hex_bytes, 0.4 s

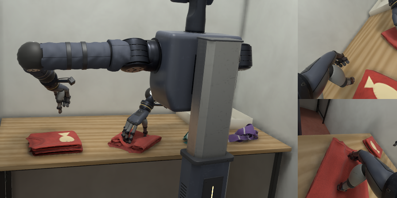R -10 591 1577, -1 100 0, -64 -1 -77, 96, tips 16 -8 123, 21 106 124, 4 106 125, -12 107 121, -28 104 103. L -352 457 1548, 3 98 17, -20 18 -96, 49, tips 15 -15 125, 21 -79 126, 4 -79 126, -13 -80 122, -28 -82 109. Base. Camera 610, 2 24 97, 100 -7 0

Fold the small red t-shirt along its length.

8E68247FE7F77F55EA0008008008008008008008018117FE8008008008008008008008008008008008007BD800800800800800800800800800800800800800800800800800800
